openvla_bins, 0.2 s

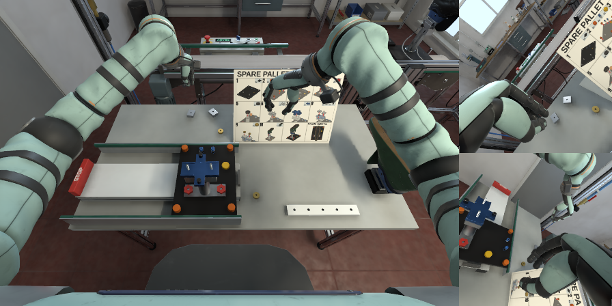R 122 -112 512, 0 57 82, -86 -41 29, 23, tips 13 22 104, 21 57 105, 6 57 105. L -126 -220 633, 0 56 83, -13 82 -56, 0, tips 12 -32 101, 21 -42 106, 4 -41 105. Base. Head 0 54. Camera 718, 0 -57 -82

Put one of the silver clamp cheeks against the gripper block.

129 128 128 128 128 128 75 128 128 128 128 128 128 128 128 128 129 128 128 128 128 128 0 129 117 124 126 133 125 127 133 125 128 128 128 128 128
